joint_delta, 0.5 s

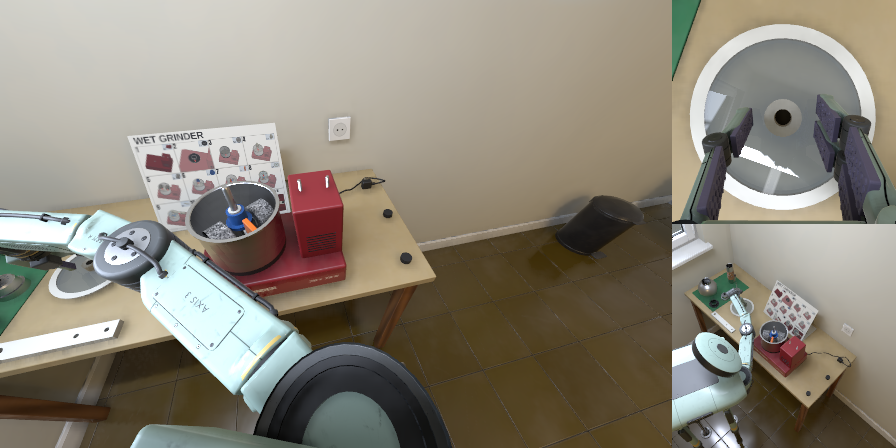R joints -57 94 -98 36 80 -74 -125, 484 747 825, 31 26 -92, 65 -76 0, 58. Torso joints 616. Base. Head 8 47. Camera 235 11 1346, 68 9 -73, 14 -99 0

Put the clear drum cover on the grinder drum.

R495493500489496507496465 B500500500 E501500
